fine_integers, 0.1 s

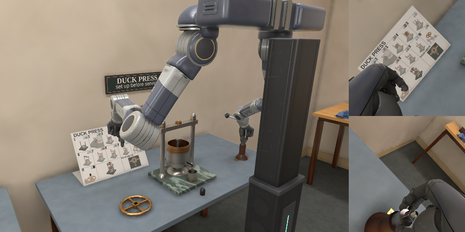R 432 -561 122, 0 0 -100, 24 -97 0, 22, tips 15 27 124, 24 64 125, 6 65 125, -10 40 63, -21 39 56. L 500 262 288, 0 0 -100, -95 30 0, 31, tips 15 -15 124, 15 -78 125, 7 -44 74, -10 -40 66, -21 -40 59. Base. Camera -518 770 740, 75 -60 -28, -62 -78 2
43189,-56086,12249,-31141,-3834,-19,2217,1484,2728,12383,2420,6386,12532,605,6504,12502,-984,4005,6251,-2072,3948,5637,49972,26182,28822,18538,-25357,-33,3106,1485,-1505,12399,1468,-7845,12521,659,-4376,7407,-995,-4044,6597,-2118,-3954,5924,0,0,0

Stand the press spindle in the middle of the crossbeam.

43157,-56103,12861,-31135,-3833,-21,760,1694,4996,11683,2219,5187,12182,586,5527,12136,-985,4007,5981,-2074,3948,5439,49968,26184,28821,18512,-25368,-26,3142,1507,-1462,12466,1472,-7850,12519,660,-4313,7346,-1004,-4022,6543,-2087,-3956,5924,1,12,1
